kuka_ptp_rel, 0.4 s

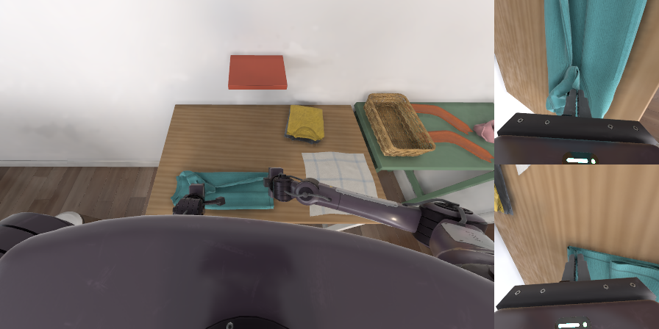R joints 35 41 -87 105 -10 -56 2, 428 -63 28, 53 13 -84, -84 -8 -54, 4. L joints -38 22 -26 122 38 -49 95, 326 214 43, 52 14 -84, -84 -8 -54, 3. Torso joints 817. Base. Camera 117 7 728, 47 5 -88, 10 -99 0

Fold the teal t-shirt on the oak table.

R: PTP_REL {A1 1.27, A2 -0.06, A3 -4.46, A4 -0.65, A5 7.28, A6 0.57, A7 -3.06}
R: GRIP(0.0)
L: PTP_REL {A1 -0.47, A2 -0.23, A3 -0.19, A4 -2.59, A5 -1.01, A6 4.23, A7 1.88}
L: GRIP(0.0)
